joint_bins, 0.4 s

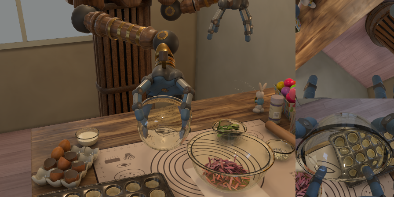R joints 22 99 -106 51 54 -59 -149, 1101 -329 227, 72 -40 -57, -70 -42 -58, 130, tips 0 -77 178, 75 1 179, -1 73 179, -73 0 179. L joints 53 106 -72 104 -70 102 -34, 633 245 324, 0 0 -100, 0 -100 0, 195, tips 0 110 179, 110 0 179, 0 -110 179, -110 0 179. Torso joints 302. Camera 1759 -660 614, -84 37 -39, 41 91 -3

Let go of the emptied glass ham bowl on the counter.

128 130 145 123 162 79 125 151 128 128 128 128 128 128 128 128 128 128 128 128 128 128 128 128 128 128 128 255 128 128 128 128 128 128 128 128 128 128 128 128 128
